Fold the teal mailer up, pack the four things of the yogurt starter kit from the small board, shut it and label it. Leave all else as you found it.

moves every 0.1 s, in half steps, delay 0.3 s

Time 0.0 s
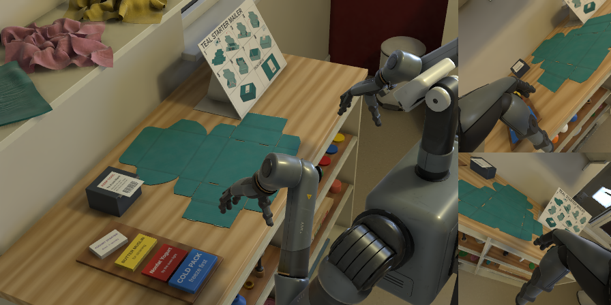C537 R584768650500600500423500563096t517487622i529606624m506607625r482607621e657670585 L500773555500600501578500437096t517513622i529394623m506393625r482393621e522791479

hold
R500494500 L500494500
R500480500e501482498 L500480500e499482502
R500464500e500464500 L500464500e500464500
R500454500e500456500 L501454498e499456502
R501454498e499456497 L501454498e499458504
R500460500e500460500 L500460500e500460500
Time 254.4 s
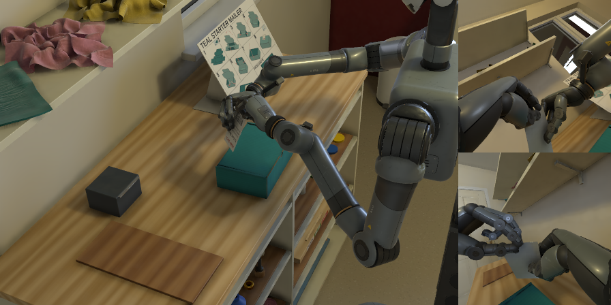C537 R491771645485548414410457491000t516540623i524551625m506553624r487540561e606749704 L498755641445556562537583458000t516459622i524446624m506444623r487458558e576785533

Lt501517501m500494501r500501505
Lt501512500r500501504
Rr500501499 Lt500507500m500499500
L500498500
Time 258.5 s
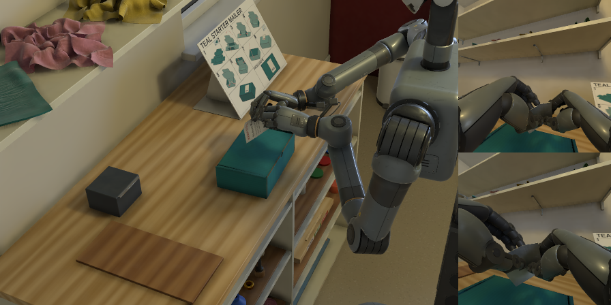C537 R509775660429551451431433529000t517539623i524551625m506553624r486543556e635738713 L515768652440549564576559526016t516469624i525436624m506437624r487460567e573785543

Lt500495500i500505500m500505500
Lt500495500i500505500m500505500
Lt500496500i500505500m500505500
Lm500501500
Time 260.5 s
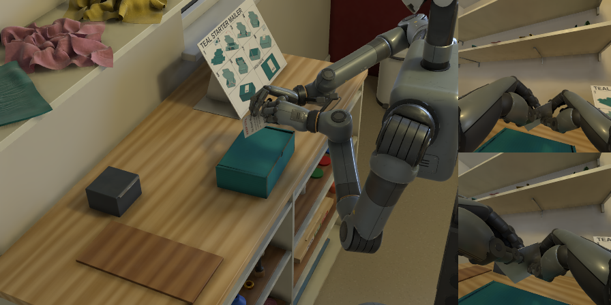C537 R509771660429551451432433529000t517537624i524552625m506554624r486543556e634734714 L516763652440549564576559526000t516458623i524445625m506447624r487458557e569784543

Rt501487499i501511500r500499505
Rt501490499r500499505
Rt500493500r500499505
R501500498r500499505
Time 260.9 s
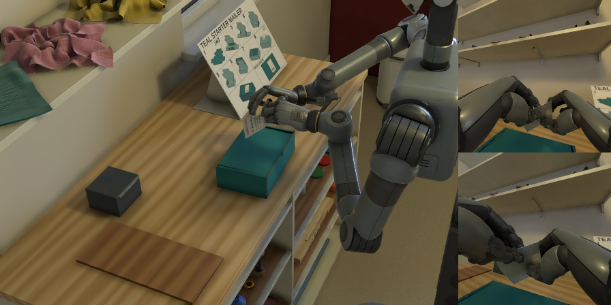C537 R508771660429551451432433529020t517527623i525564625m506564624r487542560e634734714 L516763652440549564576559526000t516458623i524445625m506447624r487458557e569784543

Rt500498501
Rt500501501
Rt501503500
Rt501503500
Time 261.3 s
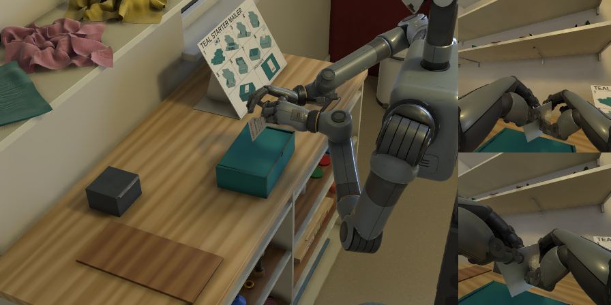C537 R509771660429551451431433529029t517521623i525566625m506566624r487540566e634734714 L516763652440549564576559526000t516458623i524445625m506447624r487458557e569784543

Rt500503500
Rt500503500
Rt500503500
Rt500503500
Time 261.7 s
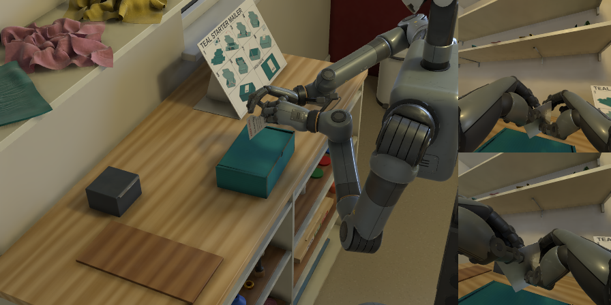C537 R509771660429551451431433529026t517523623i525566625m506566624r487540567e634734714 L516763652440549564576559526000t516458623i524445625m506447624r487458557e569784543

R502498501
R508496509t500502500
R513494519
R520492530
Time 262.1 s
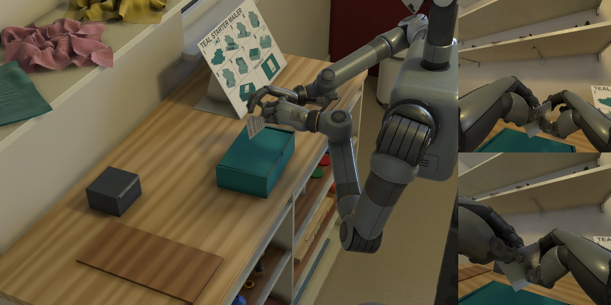C537 R509771660429551451431433529023t517526624i525566625m506566624r487540567e634734714 L515763652440549564576559526000t516458623i524445625m506447624r487458557e569784543

R525490540503498499500i500497500m500498500
R524490543514486494500t499504499i500498500m500499500
R519490544526474490500t498507498i500497499m500498499r500500498
R509496537531472487500r500500497e531518489 L497498495497502501500
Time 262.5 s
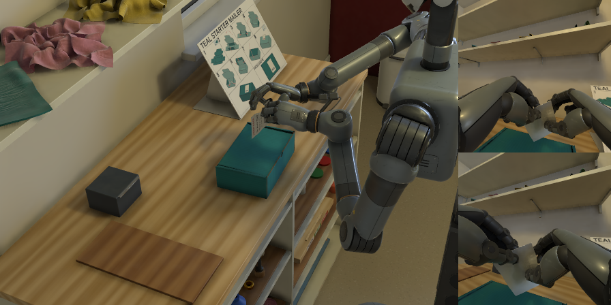C537 R512770665430551450431433529022t518527624i525566625m506566624r487540567e640730715 L516763652440549564576559526000t517459623i524445625m506447624r487458557e569784543

R500502534530476486500t495504499i500498500m500498500r500500497e525574474 L496496492493506502500
R497502537530480486500i500499500r500500497e513582473 L495496490491508503500t498484494i500504498m500504498r500499499
R492502537537472484500m500499500 L494496487488510505500t499483494i500505498m500505498
R484506537544464481500t491500500i500498500m500499500r500501498 L492494485486514504500
